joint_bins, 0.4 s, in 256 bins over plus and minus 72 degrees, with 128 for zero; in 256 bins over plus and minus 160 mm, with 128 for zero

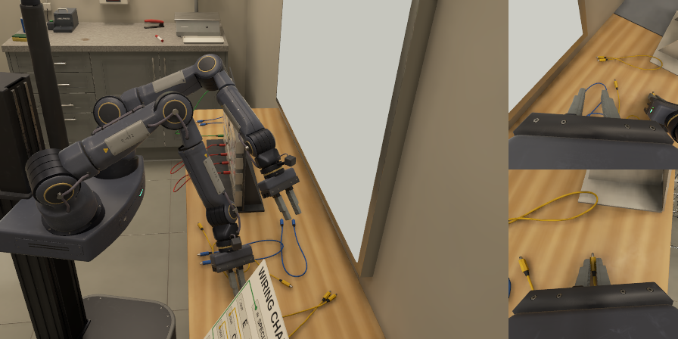R joints -36 77 -38 95 -50 21 128, 536 -200 18, 31 -48 -82, -84 -54 0, 11. L joints 6 64 37 78 107 -30 -165, 660 -22 174, 49 -39 -78, -69 -72 -7, 30. Torso joints 581. Base. Camera 641 -1094 950, -8 86 -51, 99 11 4

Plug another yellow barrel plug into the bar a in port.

112 120 116 149 122 109 133 0 113 138 136 100 144 98 124 69 128 128 128 128
